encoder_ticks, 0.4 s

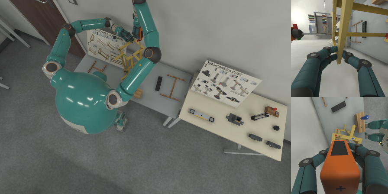R joints 136 56 -95 70 -55 104 54, 500 -171 511, -2 1 -100, -98 20 2, 35, tips 0 -26 145, 12 26 146, -12 26 146. L joints 99 42 -90 65 2 57 83, 551 -69 343, -18 -95 -26, 4 25 -97, 4, tips 0 10 145, 12 -11 146, -12 -11 146. Torso joints 465. Base. Camera -155 -489 1295, 31 12 -94, 40 -92 1
3600,2687,964,2847,1422,3229,2667,35,0,-26,145,12,26,146,-12,26,146,3175,2527,1025,2784,2065,2693,2994,4,0,10,145,12,-11,146,-12,-11,146,465,0,0,2048

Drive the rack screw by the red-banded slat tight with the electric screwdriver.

3599,2684,963,2846,1420,3231,2668,21,0,6,131,12,-3,134,-12,0,136,3176,2527,1024,2784,2064,2693,2996,0,0,-22,124,12,14,133,-12,16,133,465,0,0,2048
